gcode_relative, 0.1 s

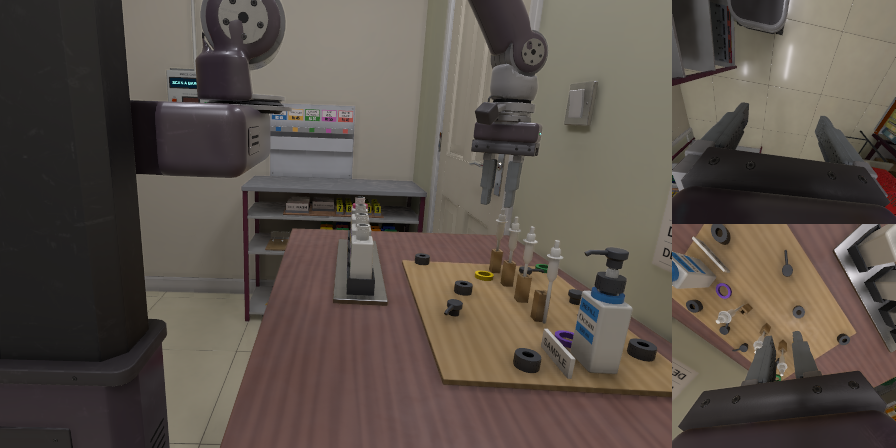R 123 -593 188, -3 2 -100, 54 84 0, 26. L 442 245 273, 0 0 -100, 0 100 0, 94. Base. Camera -554 -312 310, 97 -2 -25, -1 -100 4

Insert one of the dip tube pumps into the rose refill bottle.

T1 G91 G1 X-20.6 Y-15.8 Z-2.9 A-0.4 B-0.5 C-0.7 S25.9
